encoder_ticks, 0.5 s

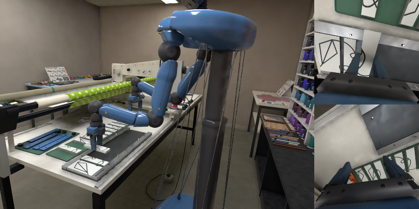R joints -31 23 93 0 -115 31, 490 27 997, 0 0 -100, 0 100 0, 94. L joints 44 3 105 0 -108 150, 346 476 919, 0 0 -100, 26 -97 0, 38. Torso joints 777. Base. Camera -491 1052 1422, 58 -77 -25, -79 -61 5
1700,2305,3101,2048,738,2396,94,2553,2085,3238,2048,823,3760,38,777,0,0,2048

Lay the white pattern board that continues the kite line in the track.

1700,2304,3102,2048,738,2396,94,2598,2033,3250,2045,860,3714,30,777,0,0,2048
